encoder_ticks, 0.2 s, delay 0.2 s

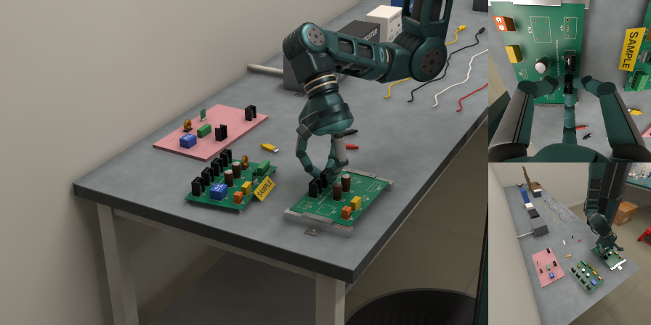R joints -42 -1 113 43 -110 101, 245 240 51, 0 0 -100, 72 -69 0, 19, tips 0 -19 153, 12 7 152, -18 10 152. Torso joints 722. Base. Camera -13 1522 763, 27 -84 -47, -96 -29 -4
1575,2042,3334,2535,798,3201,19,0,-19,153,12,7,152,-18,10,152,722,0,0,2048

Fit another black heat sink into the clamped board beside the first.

1575,2042,3333,2535,799,3201,31,0,-25,152,19,10,151,-22,12,152,722,0,0,2048
